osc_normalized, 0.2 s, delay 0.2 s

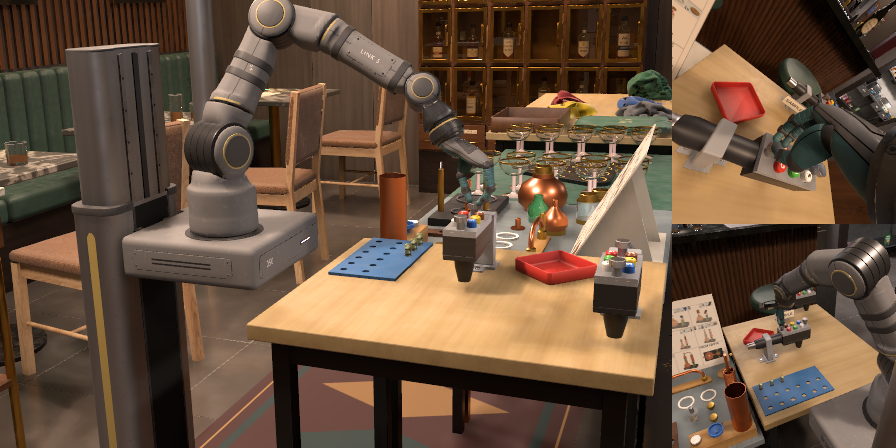R 518 118 141, -1 2 -100, 95 -31 -1, 6, tips 7 32 102, 20 48 103, 4 52 105. Base. Camera 857 -1341 488, -38 89 -25, 92 38 -3

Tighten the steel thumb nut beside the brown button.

[-0.004, 0.002, 0.001, -0.007, -0.009, -0.030, 0.99, 0.000, 0.000, 0.000, 0.000, 0.000, 0.000, 0.000, 0.000, 0.000, 0.000, 0.000, 0.000]
